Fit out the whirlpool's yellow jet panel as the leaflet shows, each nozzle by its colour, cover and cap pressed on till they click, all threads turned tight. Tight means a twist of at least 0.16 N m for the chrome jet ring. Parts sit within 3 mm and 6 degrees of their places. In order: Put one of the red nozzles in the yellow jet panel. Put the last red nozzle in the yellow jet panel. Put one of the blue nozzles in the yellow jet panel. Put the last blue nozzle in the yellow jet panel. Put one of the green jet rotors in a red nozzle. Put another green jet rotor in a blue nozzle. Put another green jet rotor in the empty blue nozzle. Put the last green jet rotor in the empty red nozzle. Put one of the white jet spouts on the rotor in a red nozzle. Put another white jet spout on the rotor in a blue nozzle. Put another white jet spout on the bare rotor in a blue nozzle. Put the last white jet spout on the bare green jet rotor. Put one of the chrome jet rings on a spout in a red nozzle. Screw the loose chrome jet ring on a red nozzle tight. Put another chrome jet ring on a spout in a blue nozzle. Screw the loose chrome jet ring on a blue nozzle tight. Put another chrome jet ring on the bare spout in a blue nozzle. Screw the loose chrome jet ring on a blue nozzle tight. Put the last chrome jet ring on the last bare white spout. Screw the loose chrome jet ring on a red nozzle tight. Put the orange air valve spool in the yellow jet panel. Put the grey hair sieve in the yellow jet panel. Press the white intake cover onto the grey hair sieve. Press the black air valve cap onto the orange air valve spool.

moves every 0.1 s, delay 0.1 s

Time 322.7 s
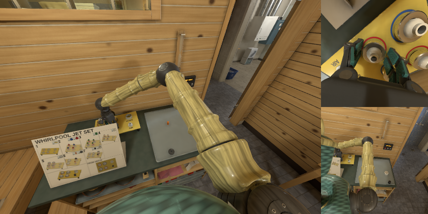C540 R403667388500600500411500546066e509552375 E478540

R500499499500448500500
R500500500500454500500e506509503
R499500500500461500500
R500501500500476500500
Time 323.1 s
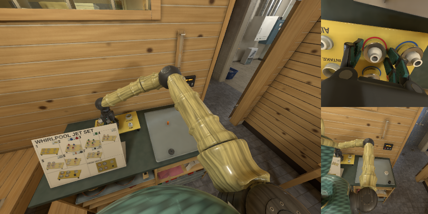C540 R403667388500600500405500470066e512557376 E478540

hold
hold
R500499500500500500483
hold
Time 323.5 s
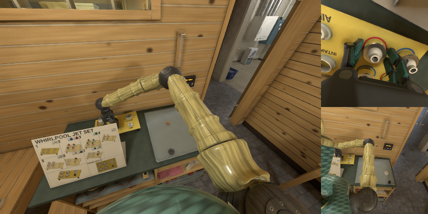C540 R403667388500600500407500462064e512557376 E478540

hold
hold
hold
R500501500500507500500e502503501
R500502500500516500500
